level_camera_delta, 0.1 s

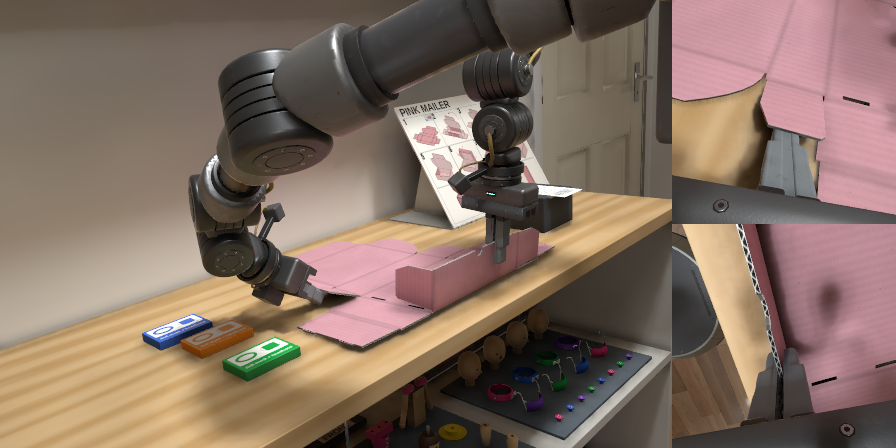R 230 331 986, -6 100 6, -69 -9 72, 2. L -69 364 960, 51 64 57, 74 1 -67, 0. Base. Camera 384, -2 25 97, 100 9 0

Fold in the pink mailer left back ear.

R500513500498500498498 L500499499500500500501 B500500500
